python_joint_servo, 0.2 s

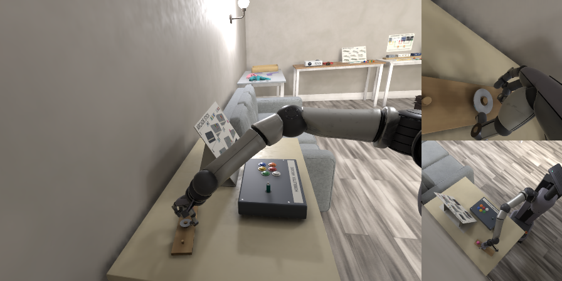R joints 99 25 43 59 78 50 -89, 667 -249 27, 1 -1 -100, 74 -68 2, 31, tips 13 9 91, 13 69 91, 5 37 63, -8 33 55. Torso joints 743. Base. Camera 542 379 553, 3 -93 -37, -100 0 -9
arm.servo_j([1.729, 0.439, 0.752, 1.026, 1.353, 0.881, -1.561])
arm.gripper.move(0.031)
arm.move_thumb(0.013, 0.009, 0.091)
arm.move_index(0.013, 0.069, 0.091)
arm.move_middle(0.005, 0.037, 0.063)
arm.move_ring(-0.008, 0.033, 0.055)
torso.move(0.743)
base.move(0.000, 0.000, 0.000)

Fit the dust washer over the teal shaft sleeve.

arm.servo_j([1.704, 0.430, 0.748, 1.005, 1.346, 0.865, -1.552])
